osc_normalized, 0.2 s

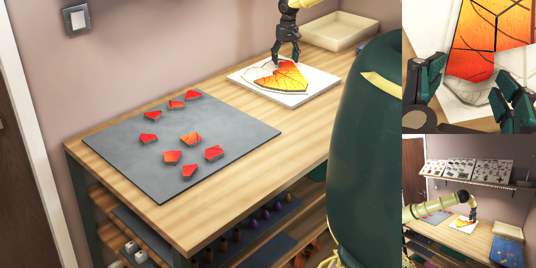R 800 -601 50, 0 -1 -100, 58 81 0, 76. Base. Camera -217 861 855, 60 -57 -56, -70 -71 -3

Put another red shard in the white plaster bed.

[-0.042, 0.143, 0.115, -0.002, -0.003, 0.074, -0.35, 0.000, 0.000, 0.000]
